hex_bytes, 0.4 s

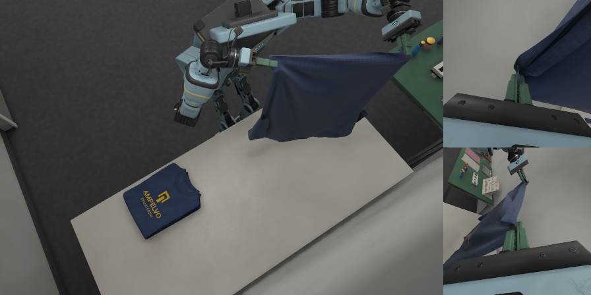R 124 847 613, 97 24 -5, 20 -88 -43, 3. L 555 850 640, 4 17 -98, -39 91 14, 3. Base. Camera 1623, -5 93 36, 100 5 0

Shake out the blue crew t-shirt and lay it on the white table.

91B7548D686C9CB9A7FFF72F7F08FC8EF78D5DCFFF800800800
